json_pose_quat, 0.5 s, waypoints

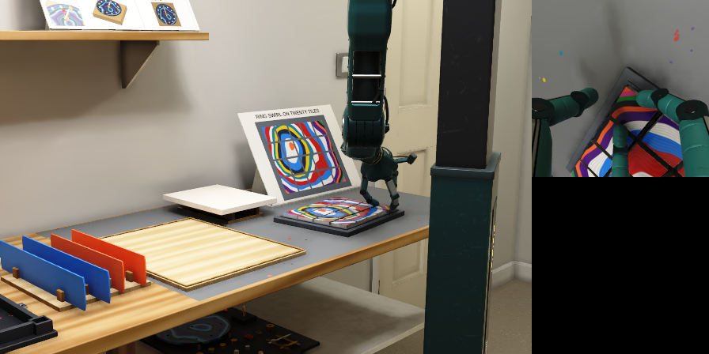R 133 -502 45, -13 -44 -89, 29 84 -46, 48, tips 0 -37 153, 26 15 153, -27 15 153. Base. Camera -233 1374 479, 35 -92 -19, -93 -36 0
{"arm": {"position": [0.133, -0.502, 0.045], "rotation": [0.032, -0.158, -0.959, 0.232], "gripper": 0.048, "thumb": [0.000, -0.037, 0.153], "index": [0.026, 0.015, 0.153], "middle": [-0.027, 0.015, 0.153]}, "base": [0.000, 0.000, 0.000]}

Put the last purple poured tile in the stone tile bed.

{"arm": {"position": [0.120, -0.513, 0.082], "rotation": [0.044, -0.186, -0.950, 0.247], "gripper": 0.058, "thumb": [0.000, -0.039, 0.153], "index": [0.032, 0.018, 0.153], "middle": [-0.032, 0.019, 0.153]}}
